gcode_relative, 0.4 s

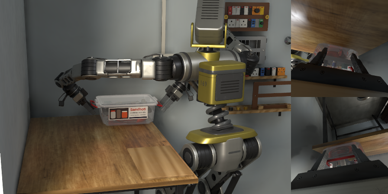R 362 51 61, 16 65 -75, -97 24 0, 75. L 447 395 61, -16 -65 -75, 97 -24 0, 75. Base. Camera -1464 1024 594, 88 -42 -23, -43 -90 1

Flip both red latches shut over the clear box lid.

T1 G91 G1 X0.7 Y1.5 Z22.3 A-22.1 B5.3 C-0.7 S75.0
T2 G91 G1 X-0.7 Y-1.2 Z23.3 A22.2 B-5.4 C-1.1 S75.0
